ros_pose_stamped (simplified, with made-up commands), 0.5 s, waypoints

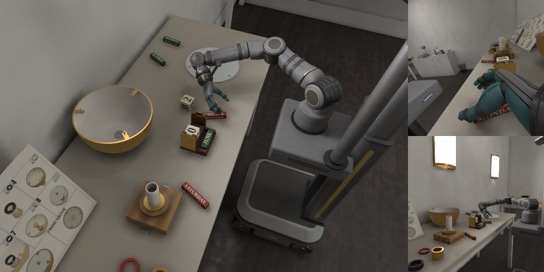R 408 75 851, -86 10 -51, 8 100 5, 63, tips 13 1 105, 18 76 105, 4 77 105. Base. Camera 228 927 1759, 17 -59 -79, -94 -34 5
pose: {position: {x: 0.4081, y: 0.0749, z: 0.8515}, orientation: {x: -0.022, y: -0.868, z: -0.043, w: 0.494}}
gripper: {position: 0.0625}
thumb: {thumb_x: 0.0129, thumb_y: 0.0014, thumb_z: 0.1047}
index: {index_x: 0.0181, index_y: 0.0763, index_z: 0.1053}
middle: {middle_x: 0.0038, middle_y: 0.0767, middle_z: 0.1053}
base: {forward: 0.0000, left: 0.0000, turn_left: 0.000}

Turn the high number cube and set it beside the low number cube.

pose: {position: {x: 0.5080, y: 0.0765, z: 0.8636}, orientation: {x: -0.039, y: -0.980, z: -0.025, w: 0.191}}
gripper: {position: 0.0631}
thumb: {thumb_x: 0.0129, thumb_y: 0.0015, thumb_z: 0.1047}
index: {index_x: 0.0181, index_y: 0.0765, index_z: 0.1053}
middle: {middle_x: 0.0038, middle_y: 0.0769, middle_z: 0.1053}
base: {forward: 0.0001, left: 0.0000, turn_left: 0.000}
